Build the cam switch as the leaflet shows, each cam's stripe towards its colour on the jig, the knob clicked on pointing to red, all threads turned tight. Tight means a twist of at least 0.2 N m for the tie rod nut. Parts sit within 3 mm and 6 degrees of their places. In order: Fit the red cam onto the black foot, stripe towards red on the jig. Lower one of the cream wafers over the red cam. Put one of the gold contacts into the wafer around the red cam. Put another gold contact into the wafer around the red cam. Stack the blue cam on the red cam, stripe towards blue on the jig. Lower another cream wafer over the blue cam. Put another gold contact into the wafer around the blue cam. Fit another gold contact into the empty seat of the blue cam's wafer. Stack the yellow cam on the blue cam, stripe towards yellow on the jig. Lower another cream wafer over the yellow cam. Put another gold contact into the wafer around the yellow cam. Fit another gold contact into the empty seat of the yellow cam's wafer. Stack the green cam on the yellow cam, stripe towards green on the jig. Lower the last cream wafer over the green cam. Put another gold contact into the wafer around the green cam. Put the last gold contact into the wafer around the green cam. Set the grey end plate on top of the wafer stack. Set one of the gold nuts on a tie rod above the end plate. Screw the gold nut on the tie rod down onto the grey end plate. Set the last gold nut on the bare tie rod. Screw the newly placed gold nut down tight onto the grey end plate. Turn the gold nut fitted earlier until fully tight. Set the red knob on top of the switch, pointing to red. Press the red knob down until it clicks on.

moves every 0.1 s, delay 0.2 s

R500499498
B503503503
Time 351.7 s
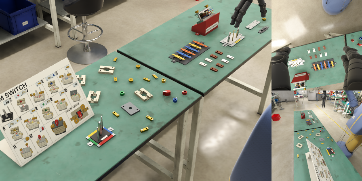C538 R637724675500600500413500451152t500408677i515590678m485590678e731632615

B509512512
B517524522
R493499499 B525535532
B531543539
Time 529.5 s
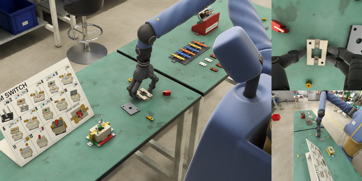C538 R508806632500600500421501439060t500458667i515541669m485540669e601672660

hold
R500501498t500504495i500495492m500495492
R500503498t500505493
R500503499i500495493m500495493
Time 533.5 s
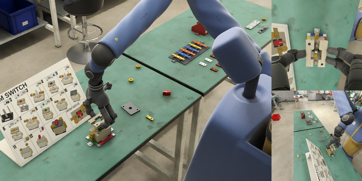C538 R460785559502600500574499432051t500461663i515535662m485535662e544647609

R500505499
R500505498
R500505498
R500504498
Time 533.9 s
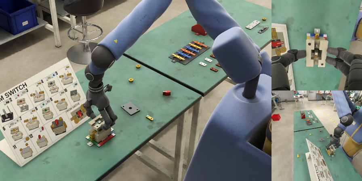C538 R460787559502600500574499432051t500462663i515535662m485535662e543649610

R500504499
R501504499
R501505499
R500505498
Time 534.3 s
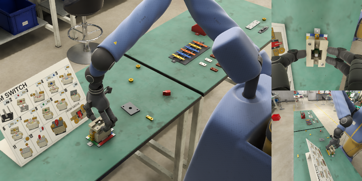C538 R460790559502600500574499432051t500462663i515536662m485536662e541651610

R500505498
R500504498
R500505499
R500505499
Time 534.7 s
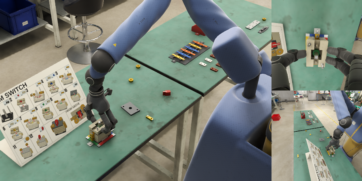C538 R460792559502600500574499432051t500462663i515536662m485536662e540652611

R500504499
hold
hold
hold
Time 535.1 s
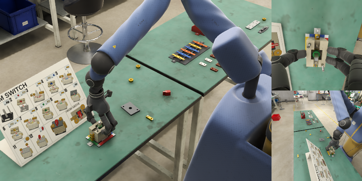C538 R460794559502600500574499432051t500462663i515536662m485536662e539654611

Rt500506497i500496499m500496499
Rt500501500i500499500m500499500
Rt500499502i500501502m500501502
Rt500498503i500502504m500502504
Rt500496506i500504506m500504506
Rt500496507i500505509m500505509
Rt500496507i500505508m500504508
Ri500504506m500504506
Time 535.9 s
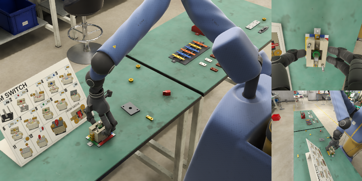C538 R460794559502600500574499432059t500458668i515540667m485540667e539654611

Rm500502503
hold
Rt500500499
Rt500499499
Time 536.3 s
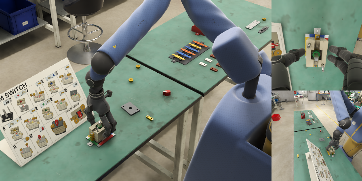C538 R460794559502600500574499432068t500455674i515545675m485545675e539654611

Rt500499500
R500496498e500497497
R500494498
R501492499
R500491499
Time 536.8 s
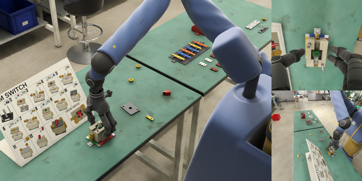C538 R460794559502600500574499432068t500454674i515545675m485545675e540653611

R500490499
R500492499
R500495499
hold
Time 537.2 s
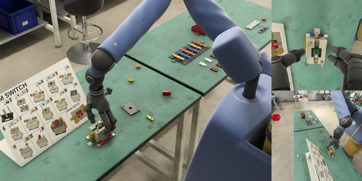C538 R460791559502600500574499432068t500454674i515545675m485545675e541651610

hold
R500493498t500502498i500498498m500498498
R500487498t500507492i500489485m500490485
R501484499500501500500t500512486i500488486m500488486
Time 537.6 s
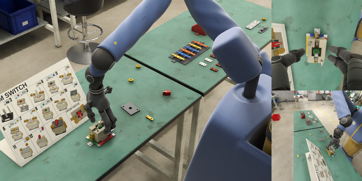C538 R460790559502600500574499432068t500454674i515545675m485545675e542650610

R503484501500504500500t500511487i500489489m500489489
R511483507500512500500i500490497m500490497
R520483513501522499500t500503497i500490499m500489499e520495517
R531489520501534499500t500502500i500489500m500489500e527500528
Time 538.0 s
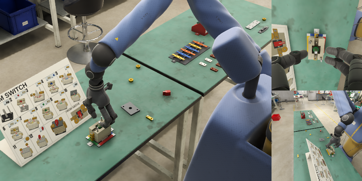C538 R460784559502600500572499430044t500466661i515532661m485532661e544647610

R540496525500543500500t500505501i500495500m500495500e534507539
R546501530500547500500t500506501i500496500m500496500e539512544
R548503531500549499500t500506500e541514543
R548511531500550499500t500504500e540519542
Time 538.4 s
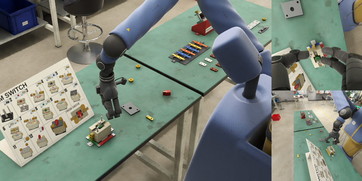C538 R473779567501600500532499405028t500470659i515521660m485521660e557647622

R547520530501551499500t500505500e538523540
R546530530501551499500t500500499i500499500e534529539
R543538528500550499500t500502498i500497499m500498499e530534537
R535538522500542499500t500501499i500499499m500499499e523532530
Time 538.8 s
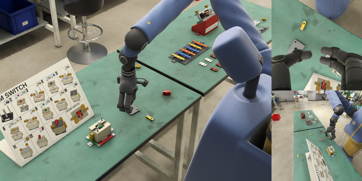C538 R494784582500600499459499409020t500476659i515519660m485519660e575654640

R526534516501532499500t500504499i500498499m500498499
R515523508501520500500t500502501i500501500m500501500
R506514502501509500500m500501501
Ri500502501
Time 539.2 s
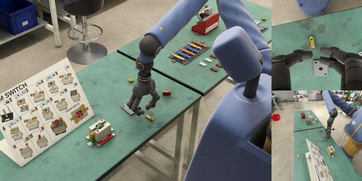C538 R509800592500600499413500451016t500479658i515517659m485518659e586668653

R500500499
R500499499
hold
hold
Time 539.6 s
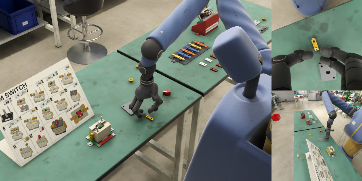C538 R511804593500600499409500458017t500480658i515519660m485519660e586670655

R500501499
R500503499
R500505498
R500505498
R500505499
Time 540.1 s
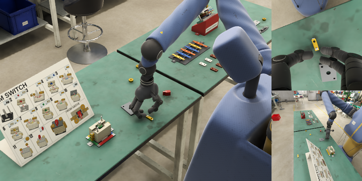C538 R511805593500600499409500458017t500480659i515519660m485519660e586671655

R500504499
R500504499
R500503499
R500503499
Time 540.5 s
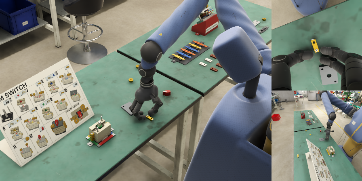C538 R511808593500600499409500458017t500480659i515519660m485519660e585673656

R500503499
R500499499m500501500
hold
hold
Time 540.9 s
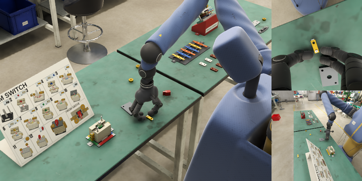C538 R511809593500600500409500457016t500480658i515519660m485518660e584674656

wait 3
Rt500505500i500495500m500495500
hold
Ri500495500
Rt500503500i500495500m500495500
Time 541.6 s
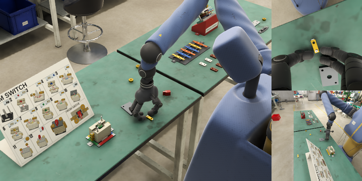C538 R511809593500600499409500458012t500482658i515517660m485517660e584674656

Rt500503500i500499500m500495500
Rt500498500i500501500
Rm500495500
Rt500501499i500498499m500500499
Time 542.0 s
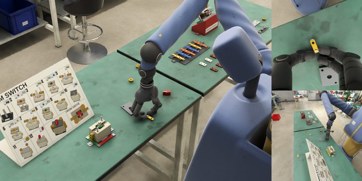C538 R511809593500600499409500458005t500485659i515514660m485511660e584674656

Rt500505499i500496499m500499499
Rt500507497i500494498m500498498
R500495498t500506497i500494497m500497498
R500488498t500506497i500493497m500497499
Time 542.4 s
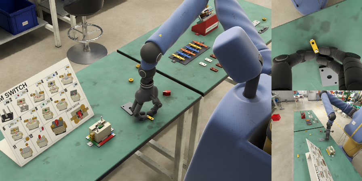C538 R511809593500600499409500458004t500485658i515514660m485509659e584674656

R497476496501498500500
R490463492501493501500t500504498i500494498m500500501e504476489
R480454484501485501500t500502498i500495498m500502501e496469481
R468450475502477501500t500503498e484466473
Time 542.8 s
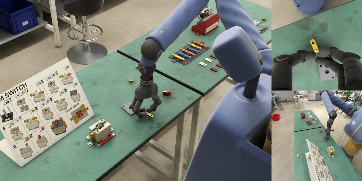C538 R510802592500600500411500455002t500486658i515514660m485506658e585671655

R458457468503469501500m500501500e470469467
R451467464503464501500t500504498i500494498m500499500e461475463
R449480462504461502500t500505497i500494497e457482462
R450491461504461502500t500506497i500493497m500498499e455488462
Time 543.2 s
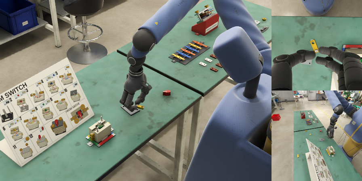C538 R495783582498600503434500425003t500486659i515514661m485508658e578656643

R451498461504461502500i500493496e454492460
R449499461505462502500t500506496e455494457
R450500462505464501500t500507496i500492496m500498499e458496456
R451500463505467501500e461497456
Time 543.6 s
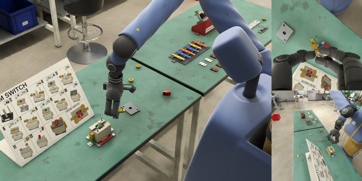C538 R473780566494600506486505401001t500486659i515514661m485506658e558649625

R458501468505473501500e467499461
R467504475503480501500e474502470
R479511484502488502500
R490520493501494502500
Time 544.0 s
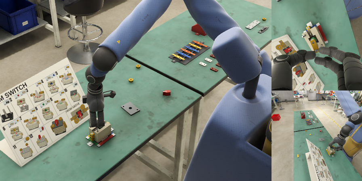C538 R453780551491599510531512406001t500486659i515514661m485504657e541647606

R498522497
R501517499t500506497m500501501
R501509500t500504498i500494497m500502502
R501504499t500503499m500503502
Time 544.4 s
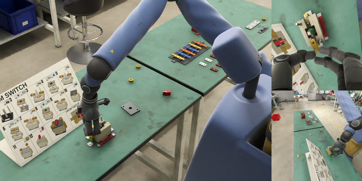C538 R449788548489599510539514409001t500486659i515514661m485504657e534651601

Rt500503498
hold
hold
R500499500500501500500
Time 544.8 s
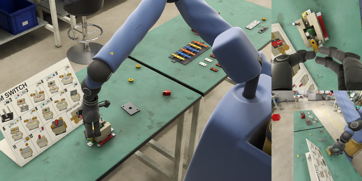C538 R449790548488599510538514409002t500486659i515514661m485507659e533653602

R499500500500502500500
R498502499500502500500
R499503499
R500502498
